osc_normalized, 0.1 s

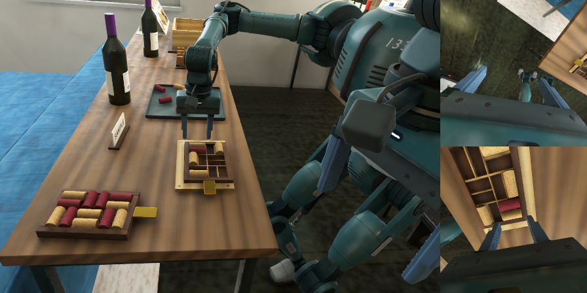R 472 -164 874, 0 1 -100, 96 -27 0, 55. L 467 361 1087, 0 0 -100, 0 -100 0, 110. Base. Camera 698 490 1302, -35 -75 -56, -93 37 8

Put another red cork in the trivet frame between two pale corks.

[-0.009, -0.114, 0.045, 0.000, -0.002, 0.030, 0.00, 0.000, 0.000, 0.000, 0.000, 0.000, 0.000, -1.00, 0.000, 0.000, 0.000]
